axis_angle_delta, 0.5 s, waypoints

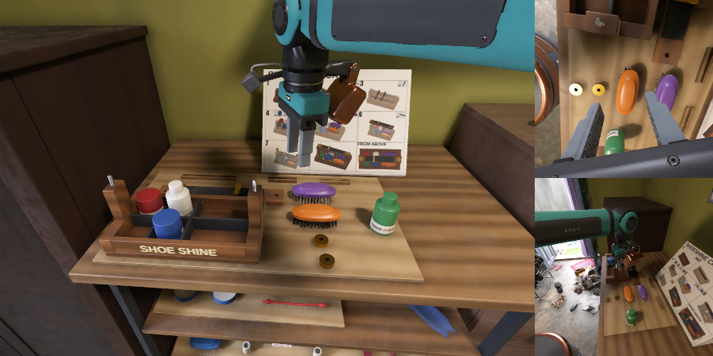R 541 489 997, -1 1 -100, 78 63 0, 48. Camera 98 366 1245, 77 32 -55, 38 -92 -1

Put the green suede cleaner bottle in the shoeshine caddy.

position: 5.2 -15.3 -1.1; rotation: -0.28 -0.28 -0.92 1.0; gripper: 4.8
